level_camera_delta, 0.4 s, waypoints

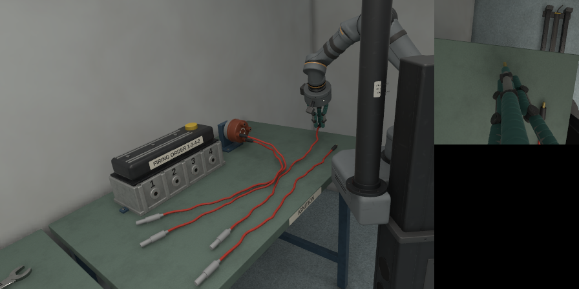R 373 475 1247, 17 90 41, 97 -22 9, 16. Base. Camera 544, -5 38 92, 99 13 0

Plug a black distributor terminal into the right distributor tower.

R442469492494457501485 B500500500
